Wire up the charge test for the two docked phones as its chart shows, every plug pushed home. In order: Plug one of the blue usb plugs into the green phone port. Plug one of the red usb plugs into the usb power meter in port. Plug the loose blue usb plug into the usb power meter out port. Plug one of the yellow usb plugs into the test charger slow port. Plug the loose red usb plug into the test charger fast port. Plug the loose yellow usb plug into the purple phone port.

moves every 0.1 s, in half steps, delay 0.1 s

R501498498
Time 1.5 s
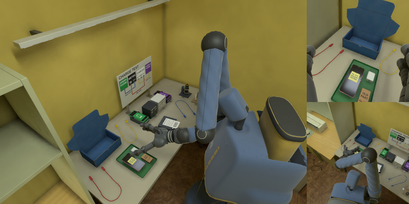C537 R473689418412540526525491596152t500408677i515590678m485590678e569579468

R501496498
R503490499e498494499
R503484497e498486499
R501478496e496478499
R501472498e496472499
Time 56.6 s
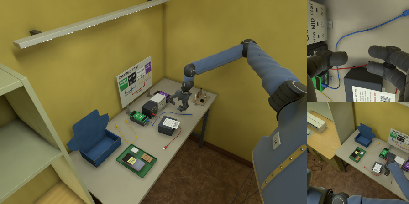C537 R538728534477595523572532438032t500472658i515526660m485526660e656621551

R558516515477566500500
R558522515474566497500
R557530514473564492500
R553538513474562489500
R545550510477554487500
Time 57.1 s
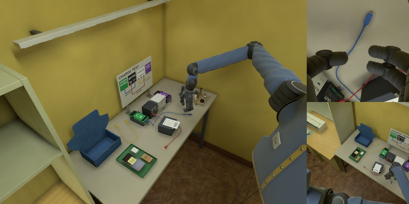C537 R554737539492599509520510403032t500472658i515526660m485526660e663624551

R535560509481540487500
R521556506489524490500
R510542502496510494500
R505524498498504499500
hold
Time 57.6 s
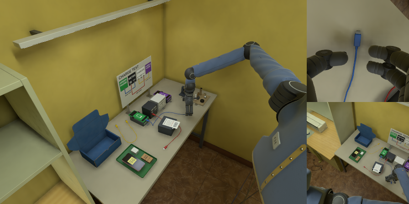C537 R559750540500600499499499400032t500472658i515526660m485526660e659624551

hold
hold
hold
R501498498
hold
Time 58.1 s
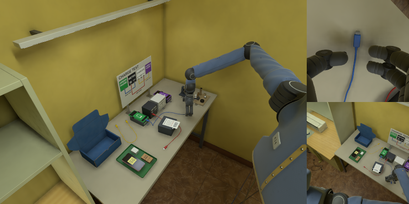C537 R560750540500600499499499400032t500472658i515526660m485526660e659624551

R501498498
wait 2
R501498498t500502500i500499500m500499500
R500506500500502500500t500506500i500495500m500495500
R500514500503506499500
R500520500502506501500t500499500i500499500m500499500
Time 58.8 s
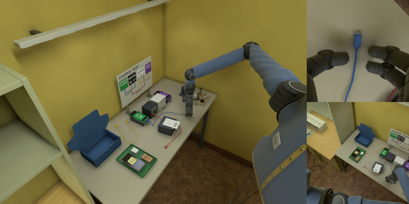C537 R559753540500600500497500400024t500476658i515523660m485523660e657624551

R500522500500504500500t500501499i500499499m500499499
R501518498t500501500i500499500m500498500
R501512496500502500500t500500499i500498500m500499500
Rt500501499i500497499m500497499
R501498498t500500501i500499500m500499500
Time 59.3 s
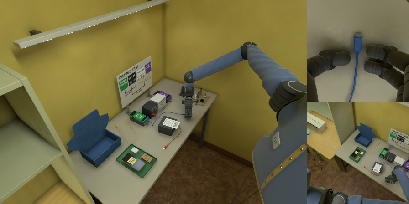C537 R559757541500600500495500400023t500476657i515521660m485521660e655625551

Rt500502500i500499500m500499500
Rt500503500i500499500m500499500
R501496498
R501490498i500498500m500498500
R501482498t500502500
R501474496m500498500
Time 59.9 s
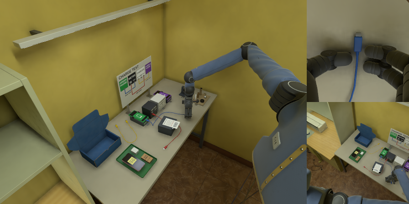C537 R559757541500600500495500400017t500479658i515519659m485519659e656625551

R501468496t500504501i500496501m500496501
R501472498m500496501
R503478499t500504501i500495501m500496501
R503486499t500504500i500495500m500495500
Rt500504500i500494500m500495500
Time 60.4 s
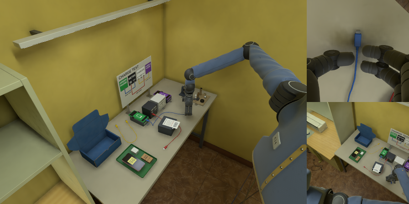C537 R559750541500600500495500400008t500484659i515514661m485515660e658624551

Rt500504500i500494500m500495500
Rt500504500i500495500m500495500
Rt500504500m500496500
Rt500500499i500499499m500499499
Rt500502499i500497499m500498499
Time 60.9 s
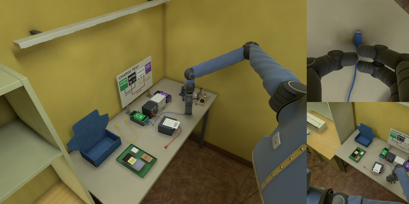C537 R559750541500600500495500400000t500490658i515507660m485508660e658624551

Rt500502498i500497498m500497498
Ri500497499m500497499
hold
Rm500499500
Rt500500501i500499500m500500501
R501494496t500498500i500502500m500502500
Rt500491501i500510501m500510501
R501496498t500484503i500517501m500518501
Rt500484501i500519501m500518501
